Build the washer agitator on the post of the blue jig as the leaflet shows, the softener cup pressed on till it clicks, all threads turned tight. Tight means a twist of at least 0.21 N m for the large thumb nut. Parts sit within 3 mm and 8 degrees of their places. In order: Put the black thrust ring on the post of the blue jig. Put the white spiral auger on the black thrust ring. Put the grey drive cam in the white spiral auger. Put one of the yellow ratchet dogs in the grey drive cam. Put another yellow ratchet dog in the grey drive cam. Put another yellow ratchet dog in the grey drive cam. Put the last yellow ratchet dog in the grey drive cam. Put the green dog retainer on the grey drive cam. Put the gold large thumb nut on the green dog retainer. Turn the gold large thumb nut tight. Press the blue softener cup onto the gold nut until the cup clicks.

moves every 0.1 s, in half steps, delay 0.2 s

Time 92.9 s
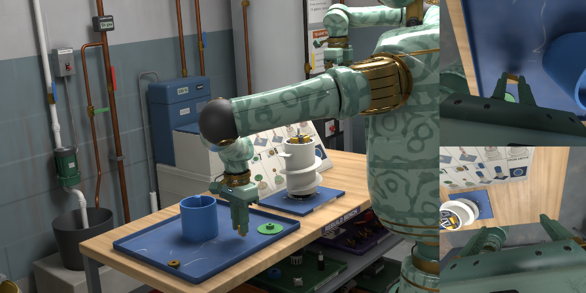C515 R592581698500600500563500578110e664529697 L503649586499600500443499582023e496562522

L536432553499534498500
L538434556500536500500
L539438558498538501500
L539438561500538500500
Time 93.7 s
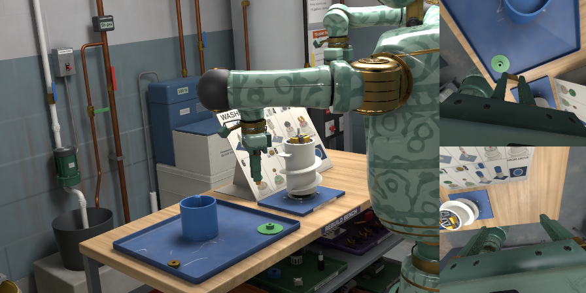C515 R592581698500600500563500578110e664529697 L517621609499600500489500599023e496549542

L543444565500536500500
L543446565500536500500
L543450565502536499500
L544452567502536499500
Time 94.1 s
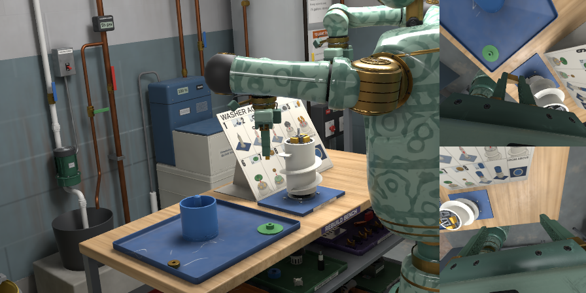C515 R592581698500600500563500578110e664529697 L526609623499600500517500599023e501543557

L547454568500536500500
L548460569501536502500
L548468574503538501500
L546494570502536499500
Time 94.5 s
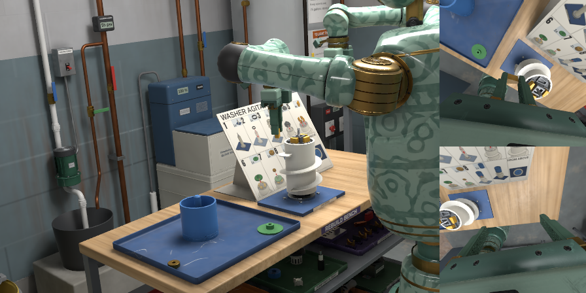C515 R592581698500600500563500578110e664529697 L535598638500600500543500590023e509539571

L541522562500534500500e553524558
L524540539503524501500
L509546516503514501500
L501530502
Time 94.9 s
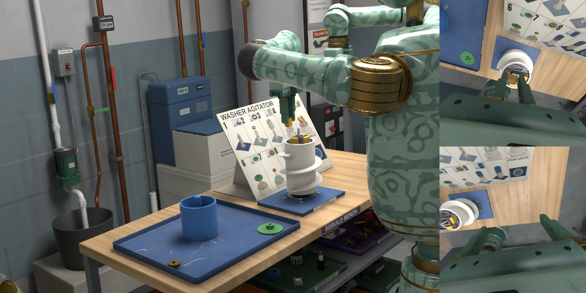C515 R593581698500600500563500578110e664529697 L545597654500600499566501575023e521541586

L499510498
hold
hold
hold
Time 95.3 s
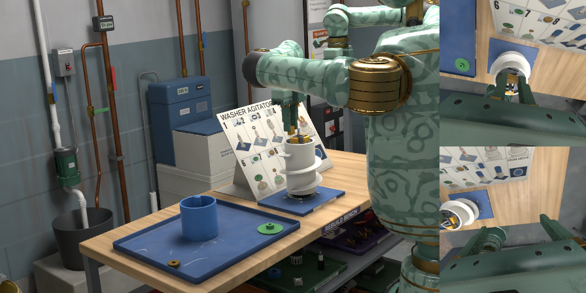C515 R592581698500600500563500578110e664529697 L546603656500600500571500570023e522546588

hold
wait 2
L497510499501498502500
L496522500503496501500
L499522498
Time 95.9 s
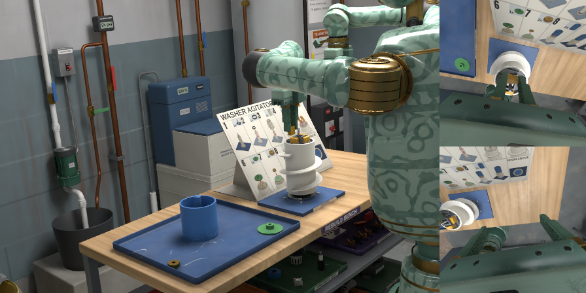C515 R593581698500600500563500578110e665529697 L546603656500600500571500570023e522546588

L504516495
L503514498
L502516499
L500510500
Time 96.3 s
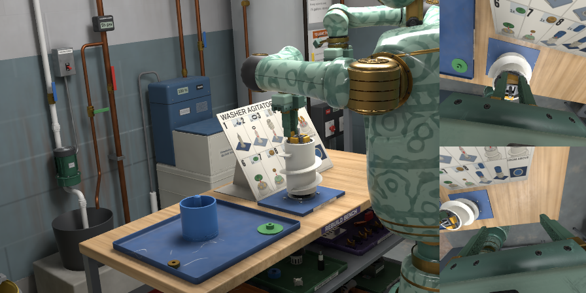C515 R592581698500600500563500578110e664529697 L546607656500600501570499572023e521548587

hold
hold
L499500498499500503510
hold
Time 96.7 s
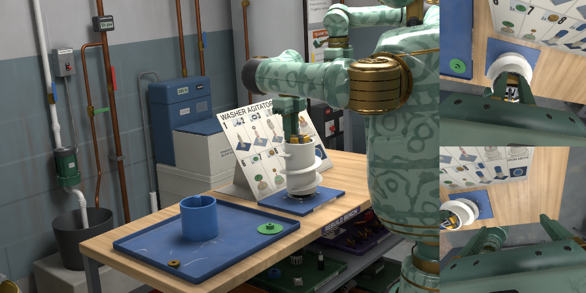C515 R593581698500600500563500578110e665529697 L546609656500600501570499572023e522550587

L500500500500500500500
hold
L502496499
L502478499
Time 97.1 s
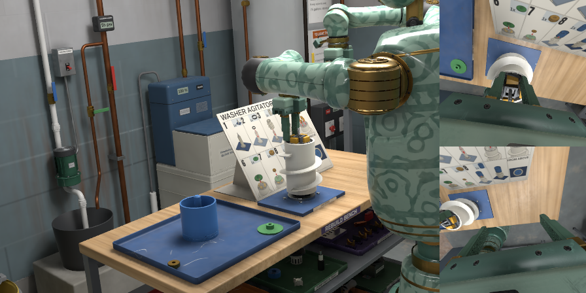C515 R593581698500600500563500578110e664529697 L546610656499600501570500572033e522550588

L500460496
L494444481
L484440463
L474470437
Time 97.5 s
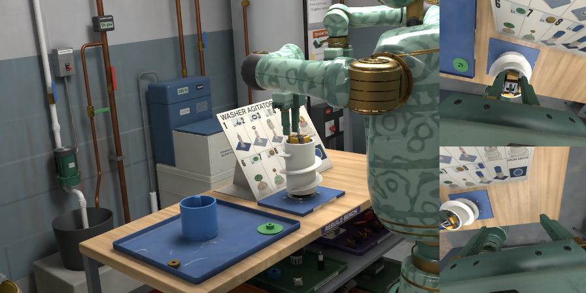C515 R593581698500600500563500578110e664529697 L546604655499600501570500572033e521547587

L465508417500500500503
L461534410
L464548410
L466558414
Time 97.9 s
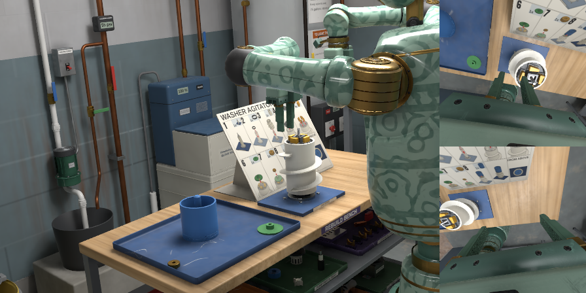C515 R593581698500600500563500578110e665529697 L539600640499600502570499572036e512542576

L466564418
L468570422497500499500
L469572424
L471574427498500501503
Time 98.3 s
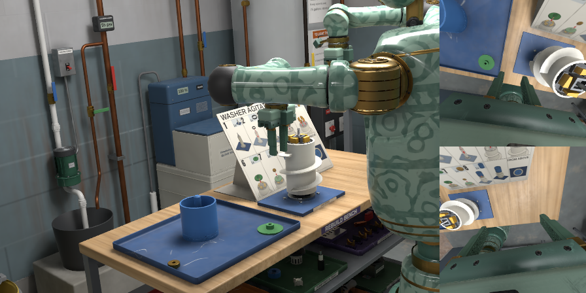C515 R593581698500600500563500578110e665529697 L532613622499600502570499572036e501550559

L473576431
L473580435
L476584440
L482576455
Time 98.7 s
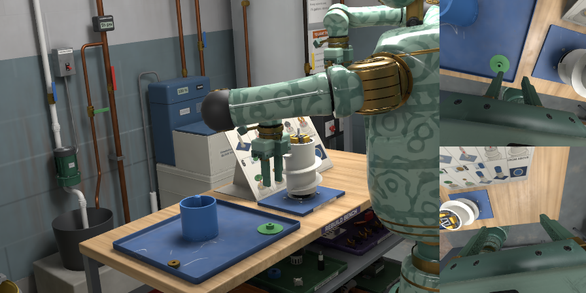C515 R593581698500600500563500578110e665529697 L526630606499600501570500572039e497561543

L488562470
L494540485
L499522494
L499508498
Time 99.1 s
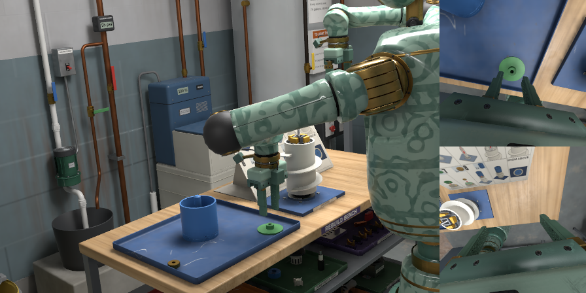C515 R593581698500600500563500578110e665529697 L523645598499600500570500572039e498571533

L500502500
hold
hold
L501522502499500498500
L501540502499498498500
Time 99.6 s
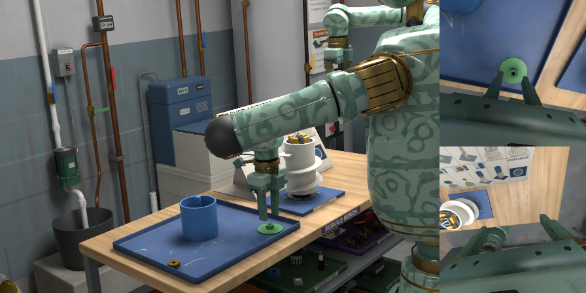C515 R593581698500600500563500578110e665529697 L522647597499600501570500572039e498573532

L502534499
L502520499e502506503
L502510499
L500504500
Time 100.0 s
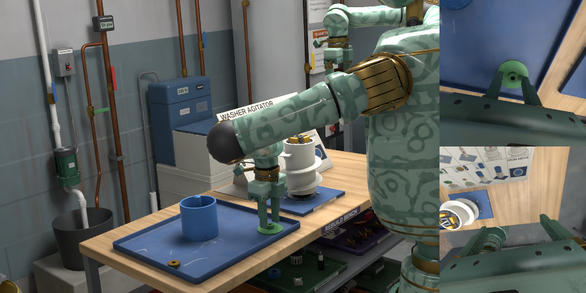C515 R592581698500600500563500578110e664529697 L523653598500600500569500572039e499577533

hold
hold
L500500500500500500461
hold
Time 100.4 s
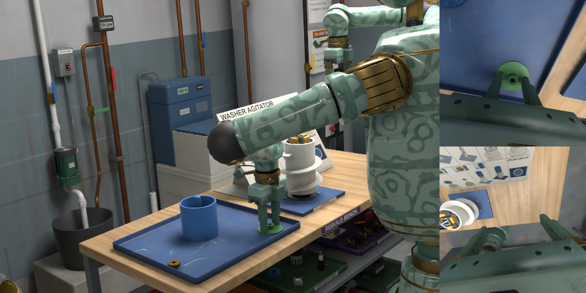C515 R593581698500600500563500578110e664529697 L523655598500600500569500572039e499577533

hold
L502498499
hold
hold
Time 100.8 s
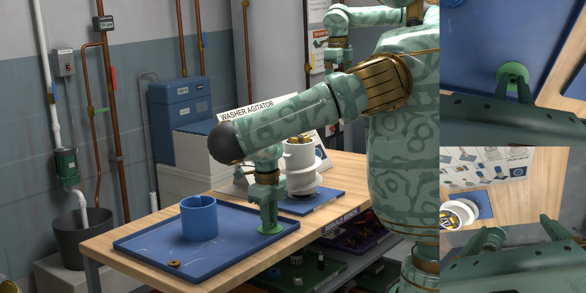C515 R593581698500600500563500578110e664529697 L523655598500600500569500572020e499577534

hold
L499482498
L500462500
L506440506
L512422514500502500500
L520410523
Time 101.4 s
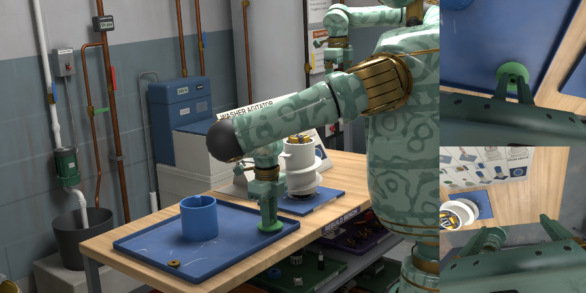C515 R592581698500600500563500578110e664529697 L523651598500600500569500572020e499574533

L527406533
L531404540499502498500
L536408544
L540412551500502500500
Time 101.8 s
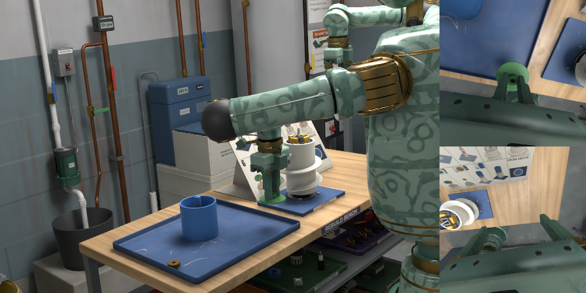C515 R592581698500600500563500578110e664529697 L526633603499600501570500572020e497564538

L545418555
L547426559500502500500
L551432563500504500500
L554440568
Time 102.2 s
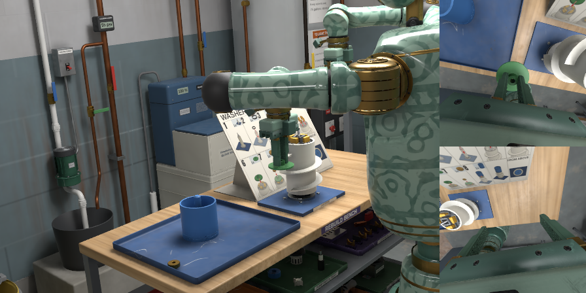C515 R592581698500600500563500578110e664529697 L534613614500600501571500571020e499551552

L557448573
L562460578502502499500
L561472576
L551484563
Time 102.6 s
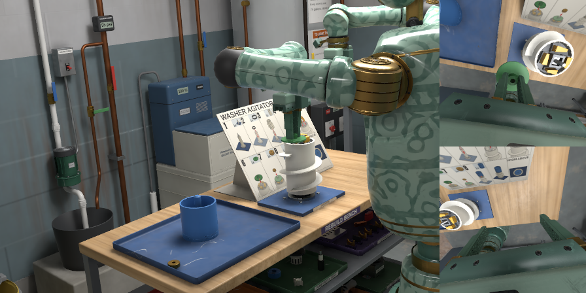C515 R593581698500600500563500578110e664529697 L546600629499600500572500570020e507540569

L537494546
L518498524
hold
L500500500500500500500
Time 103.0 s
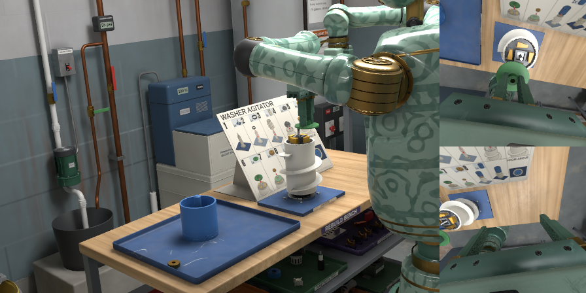C515 R593581698500600500563500578110e664529697 L557596643500600500572500569020e518538582

hold
hold
hold
hold
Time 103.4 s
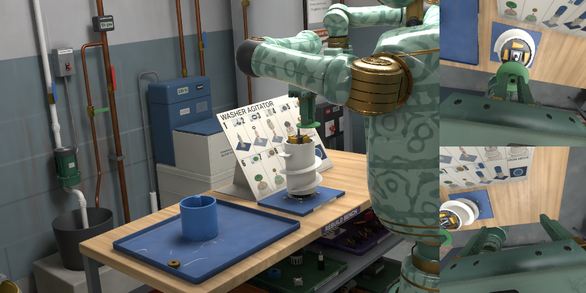C515 R592581698500600500563500578110e664529697 L557596645500600500572500569020e519538584

hold
hold
L499498498
hold
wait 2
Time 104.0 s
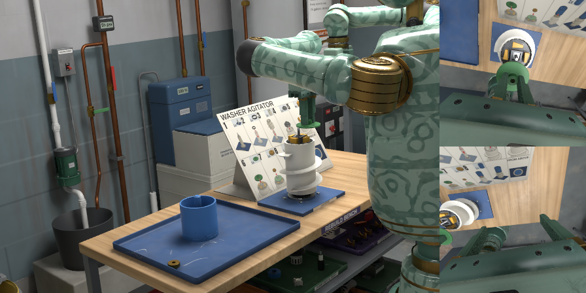C515 R593581698500600500563500578110e665529697 L557596645499600500572500569020e519538583

L485502515
L471506530
L471510530
L479512523
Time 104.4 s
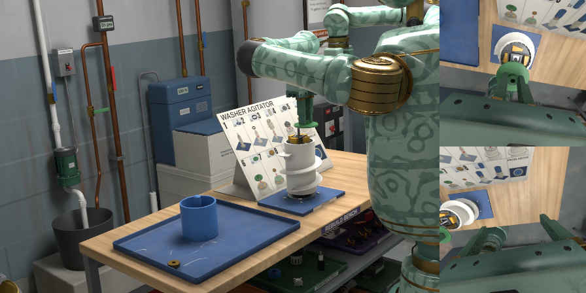C515 R593581698500600500563500578110e664529697 L555597647500600500572500569020e519539584

L489512513
L497512504
L500510500
L499508498
